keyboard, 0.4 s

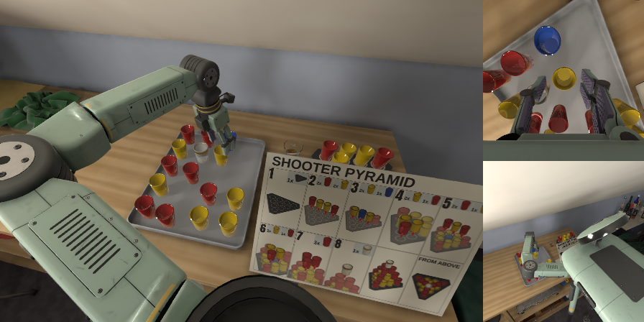R -68 486 520, 11 99 13, 74 1 -68, 61. Base. Head 12 48. Camera 585, 0 74 67, 100 0 0

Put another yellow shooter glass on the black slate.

> d1 f29
